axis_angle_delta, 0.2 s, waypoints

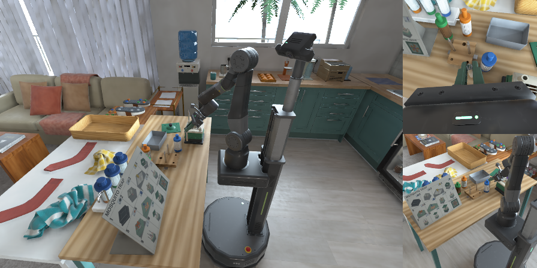R 386 -123 213, 69 20 -69, 28 -96 0, 11. Base. Camera 203 939 876, 7 -84 -55, -100 -8 0

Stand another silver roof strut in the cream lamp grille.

position: -0.1 -5.2 1.8; rotation: -0.01 -0.03 -1.00 8.0; gripper: 0.8
base: 0.0 0.0 0.0
